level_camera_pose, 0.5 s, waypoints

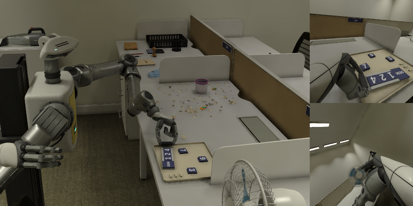R -285 565 1009, 91 18 38, 42 -31 -85, 104, tips 9 -10 133, 25 112 135, 7 113 135, -11 113 131. L 65 884 1666, 1 80 -60, -100 -1 -3, 29, tips 13 -18 134, 16 -78 135, 7 -48 68, -11 -46 60. Base. Camera 920, 0 38 92, 100 -1 0
R429641502591518538542469415104t500500500i500500500m500500500r500500500 L516721666501580440400499497029t500500500i500500500m500500500r500500500 B500500500

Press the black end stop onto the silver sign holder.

R429641502591518538542468415104 L516723664501580440400500497014t500479496i503520496
